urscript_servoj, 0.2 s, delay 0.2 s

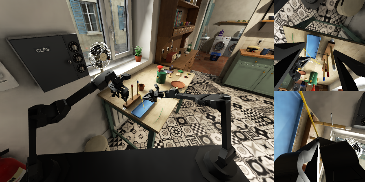R joints 26 27 92 87 42 -40, 523 -93 981, 28 88 -38, -25 45 86, 0. L joints 51 25 48 0 92 8, 392 67 1096, 17 -20 -97, 68 74 -4, 66. Camera -120 -5 1522, 81 -4 -59, -5 -100 0
servoj([0.4531, 0.4655, 1.6003, 1.5227, 0.7358, -0.6974]) # right
rq_move(253) # right
servoj([0.8831, 0.4410, 0.8356, -0.0018, 1.6008, 0.1434]) # left
rq_move(0) # left

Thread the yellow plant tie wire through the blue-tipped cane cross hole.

servoj([0.4473, 0.4734, 1.5964, 1.5450, 0.7545, -0.7394]) # right
rq_move(255) # right
